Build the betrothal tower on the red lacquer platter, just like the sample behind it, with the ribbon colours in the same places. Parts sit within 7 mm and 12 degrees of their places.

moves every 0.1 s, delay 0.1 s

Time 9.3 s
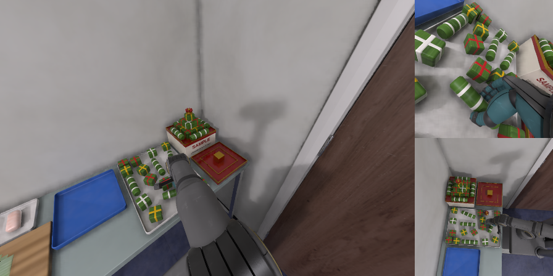C537 R466632332509597476465526590026t513519604i518558606m503558605e504552254

Rt500506498i500498498m500501499
Rt501511497i500495498m500500499
Rm500498499
R500498501t501510498i499492498m500495499
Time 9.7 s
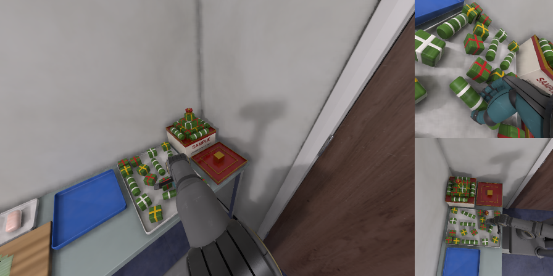C537 R466632332509597476465526590025t513521604i518558605m503559605e504552254

R500486501i499491498
R500471501t501510498
R501452502
R502440505501500501500
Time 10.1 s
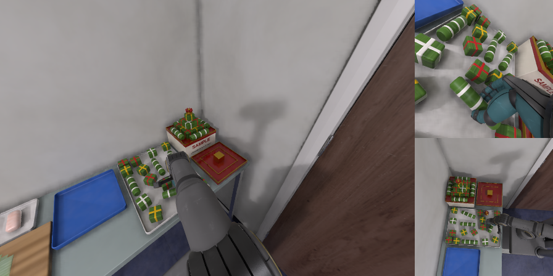C537 R466627332509597476465526590024t513521604i517557605m503557605e504553252

R509441517505498502500
R517451530510495504500
R526472545515493506500
R531492554518492508500
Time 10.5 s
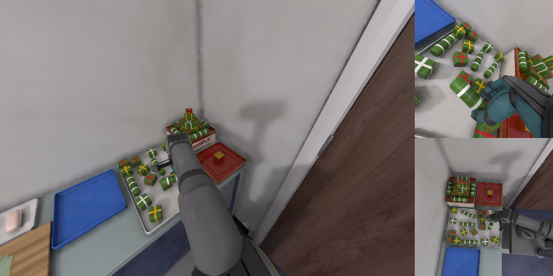C537 R470609339507598483462518591024t513521604i517557605m503557605e506553251

R533507558519491509500
R534515560519491510500
R535517560519491511500
R536519561519492511500
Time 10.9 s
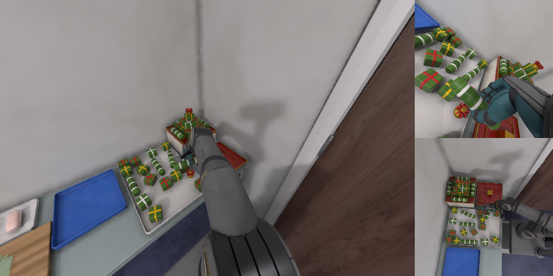C537 R478610355498600501453498588024t513521604i517557605m503557605e509551257

R537520561519493511500
R537520561519493511500
R537519562520493512500
R537518561520493512500e488511574
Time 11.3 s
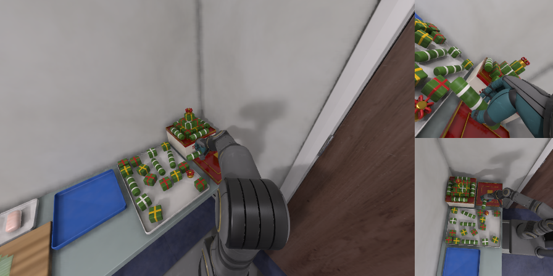C537 R491616378482596522446472579024t513521604i517557605m503557605e510550279

R533515555518494511500
R527513544515495509500
R516508528510497507500
R508505514
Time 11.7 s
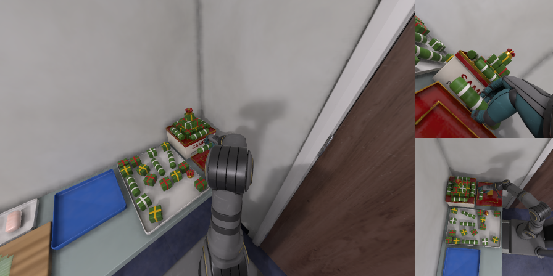C537 R501621395469588537444452568024t513521604i517557605m503557605e508555299

hold
hold
hold
hold
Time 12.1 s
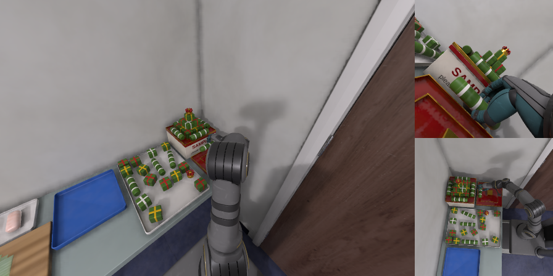C537 R502622397467585540445448566024t513521604i517557605m503557605e508556301

hold
hold
R499499500
Rt500511497i500493498m500498499
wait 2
R498507502
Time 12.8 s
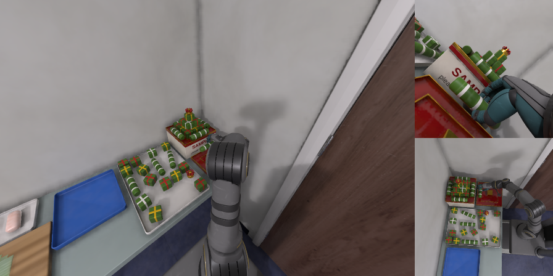C537 R502622397467585540445448566024t512521604i518557605m503558605e508556301

R496513504
R495518505
R496517504
R497515503
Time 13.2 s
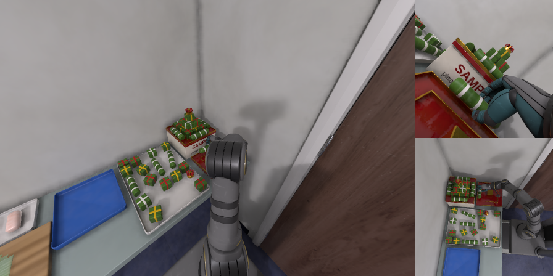C537 R501627399467586540445448566024t512521604i518557605m503558605e508558304

R498513502
R499509501
hold
hold
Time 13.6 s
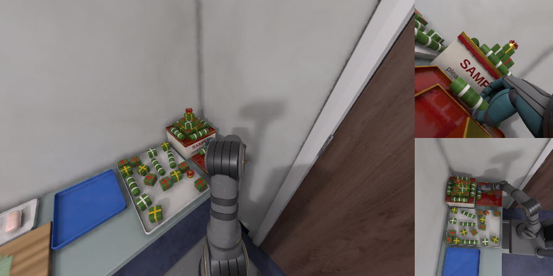C537 R500630399467585540446448566023t512522604i518557605m503558605e508559306

hold
Rt501507499i500494499
Rt500502500i500498500m500499500
Rt500499500i500501500m500501500
Rt500498500m500501500
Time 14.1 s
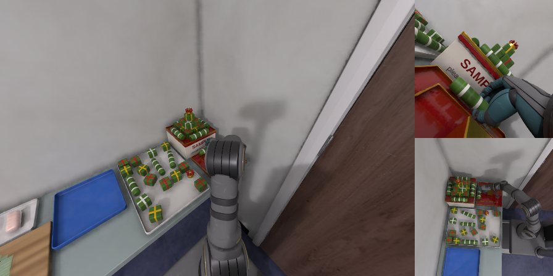C537 R500630399467585540445448566024t512522604i518558605m503559605e508559306

Ri500501500m500501500
Rt500498500
R500499500
R501491498t500497500i500499499
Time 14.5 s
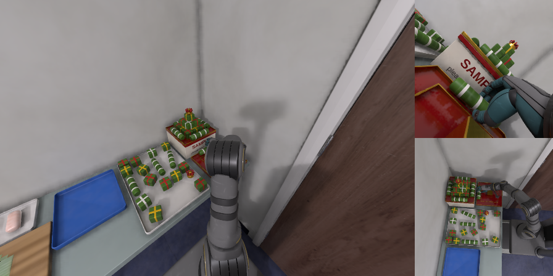C537 R500630399467585540445448566026t512522603i518561606m503561605e508559306

R503481496i500498499m500499499
R506473493
R507472492t500499501i500501500
R505480494t501499501m500501501
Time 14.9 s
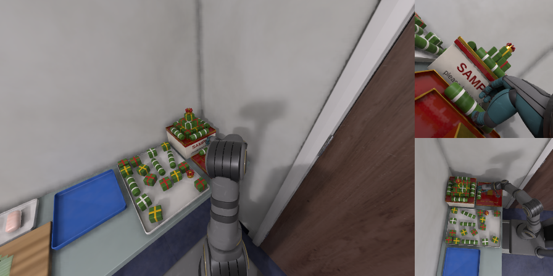C537 R501624397467585540445448566028t512519603i518559605m503560604e508556301

R503489497m500501501
hold
hold
hold
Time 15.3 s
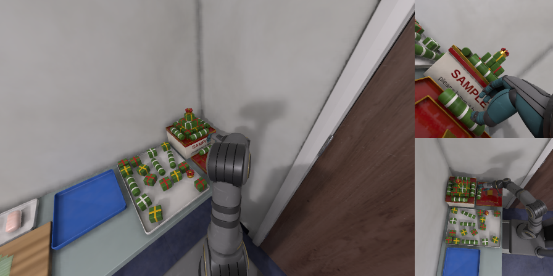C537 R502620396467585540445448566030t513518604i518560605m503561605e509555299

hold
R498500499499499500500t500499500i500501500
R492500493499495499500t500493500i500507500m500506500
R483500485499490498500
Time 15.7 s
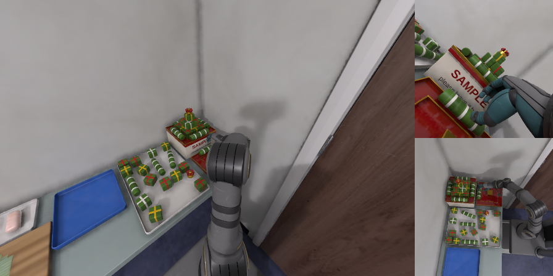C537 R502620396467586539445448566031t513518604i518561605m503561605e509555299

R472500476498484498500t500495500
R464500470498479497500
R460500466497477497500
R458500464497475496500
